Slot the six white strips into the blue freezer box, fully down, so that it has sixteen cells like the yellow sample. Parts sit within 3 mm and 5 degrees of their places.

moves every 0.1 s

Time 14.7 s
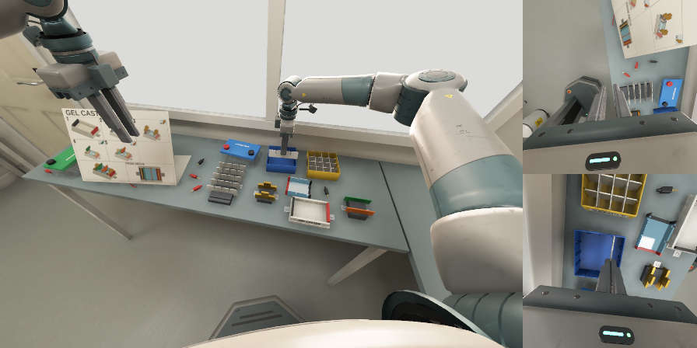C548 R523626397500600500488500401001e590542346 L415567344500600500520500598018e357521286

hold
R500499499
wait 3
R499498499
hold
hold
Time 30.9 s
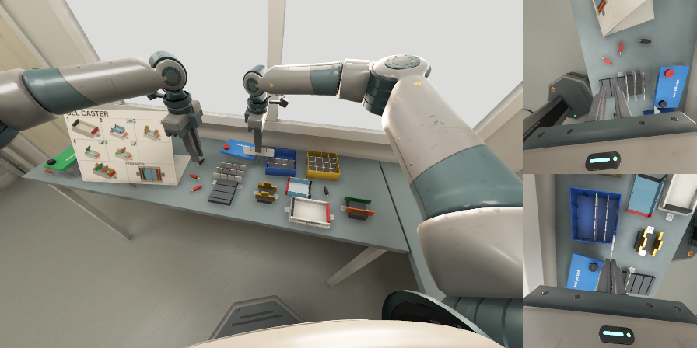C548 R498616392500600500485500401001e572537350 L446603364500600499520501598018e379536312

R559502538500498500500 L541548524
R556506536 L538549522
R551513533501498499500 L534549520
R540520526 L526545515
R524524515 L517537510
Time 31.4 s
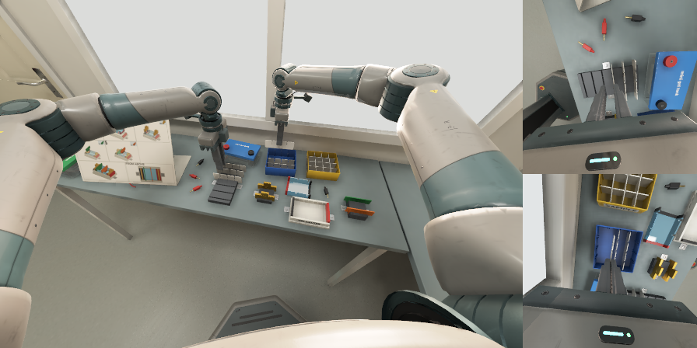C548 R519620406500600500487500401001e581541348 L460623373499600499520501598018e393548322

R511521506 L508525504e509514506
L503513501
R501505499
L500501499
hold
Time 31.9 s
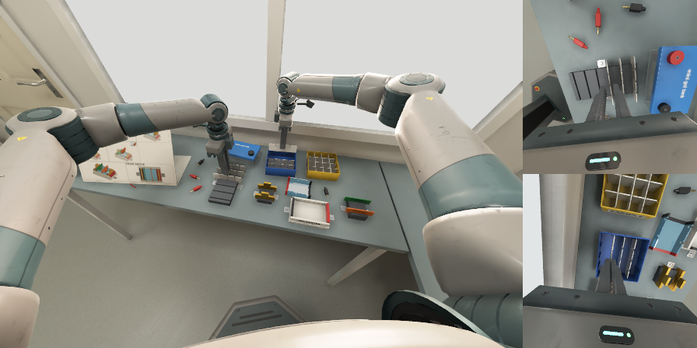C548 R523626408500600500488500401001e582544348 L463631375500600500520500598018e396552323

hold
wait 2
L499499498
L498499498
L498499499
hold
